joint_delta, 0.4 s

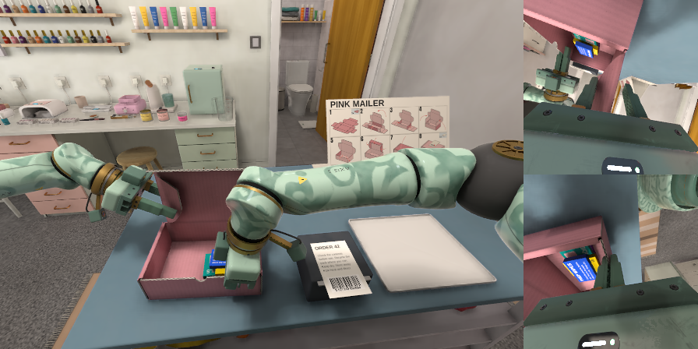R joints 105 12 -100 103 -108 77 155, 404 57 907, -1 26 -97, -100 -5 0, 2. L joints 108 53 -114 81 -37 70 76, 541 198 974, 1 -87 -50, 99 7 -11, 45. Torso joints 252. Base. Head 0 35. Camera 164 0 1311, 83 0 -56, 0 -100 0

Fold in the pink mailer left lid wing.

R499501501501501499497498 L504510500520500488509540 B500500500
